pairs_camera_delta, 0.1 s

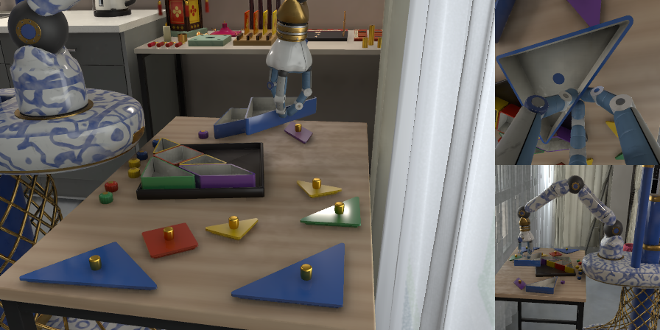R 77 -117 1017, -5 87 50, 63 41 -66, 5, tips 0 -8 147, 10 7 146, -10 7 146. Base. Camera 409, -3 -92 -40

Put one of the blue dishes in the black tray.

position x=-11 y=+5 z=-11 rotation rx=-0.3 ry=-9.2 rz=-4.0 grip=-5 thumb thumb_x=+0 thumb_y=+14 thumb_z=-8 index index_x=-8 index_y=-12 index_z=-7 middle middle_x=+9 middle_y=-13 middle_z=-8 | base forward=+0 left=+0 turn_left=+0.0
